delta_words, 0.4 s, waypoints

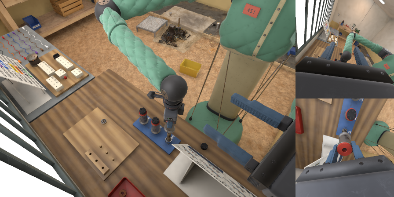R 64 659 388, 0 100 1, 21 -1 98, 41. L 112 251 153, -65 10 75, 71 -26 65, 60. Base. Camera 888, -4 79 61, 100 5 0

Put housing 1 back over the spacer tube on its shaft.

R left 1 down 57 tipaway 0 close 10 L away 1 B500500500
